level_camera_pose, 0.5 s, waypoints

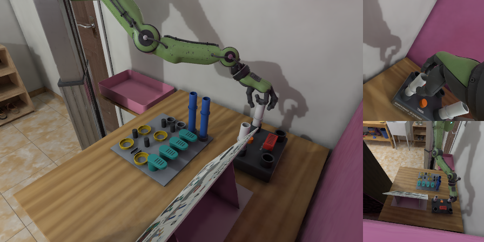R 302 479 718, 21 97 -8, 86 -22 -46, 46, tips 15 16 124, 24 77 125, 6 77 125, -10 40 66. Base. Camera 662, 0 61 79, 100 0 0
R575620430521597492586478454046t500500500i500500500m500500500r500500500 B500500500

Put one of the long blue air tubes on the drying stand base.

R574609429523597490584475452046
